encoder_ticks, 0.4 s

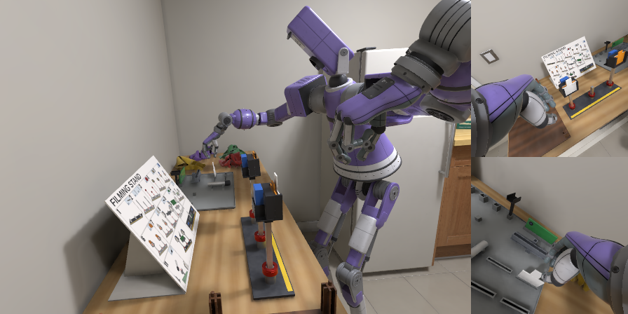R joints 2 68 27 92 59 -64 20, 416 -578 932, -5 3 -100, 90 -43 -6, 18, tips 15 30 124, 23 63 126, 6 63 125, -10 41 66. L joints 114 62 -59 49 104 -94 -34, 532 452 1160, -13 -22 -97, -86 51 0, 13, tips 15 -33 124, 24 -60 126, 6 -61 125, -10 -40 66. Torso joints 455. Base. Camera 914 755 1283, -42 -87 -25, -89 45 -6
2076,2822,2360,3099,2719,1322,2270,18,15,30,124,23,63,126,6,63,125,-10,41,66,3347,2748,1374,2601,3233,973,1665,13,15,-33,124,24,-60,126,6,-61,125,-10,-40,66,455,0,0,2048

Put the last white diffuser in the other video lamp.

2071,2809,2343,3107,2701,1333,2280,18,15,30,124,23,64,126,6,63,125,-10,40,65,3347,2749,1374,2601,3233,973,1665,12,15,-33,124,24,-61,126,6,-61,125,-10,-40,66,455,0,0,2048
